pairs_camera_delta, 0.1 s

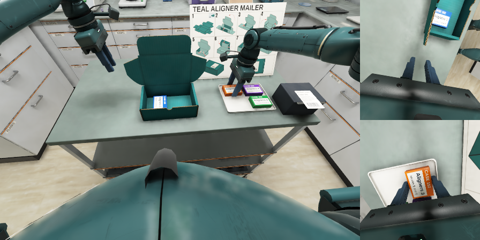R 232 -139 639, -10 63 77, -10 -78 62, 58. L -242 -191 503, 17 59 79, 10 78 -61, 26. Base. Head -5 52. Camera 1321, 0 -62 -79

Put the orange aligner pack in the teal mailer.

R: position x=+0 y=+0 z=+0 rotation rx=+0.1 ry=+0.1 rz=+0.1 grip=-5 | L: position x=+0 y=+0 z=+0 | head pan=+0.1 tilt=+0.0
